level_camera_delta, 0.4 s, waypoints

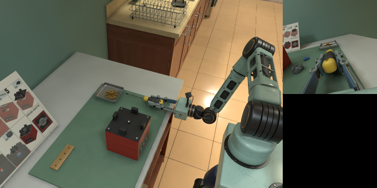R 99 813 854, -93 5 36, 36 -4 93, 31. Base. Camera 855, 3 67 74, 100 -5 0

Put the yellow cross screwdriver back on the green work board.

R498512496496500501469 B501500500
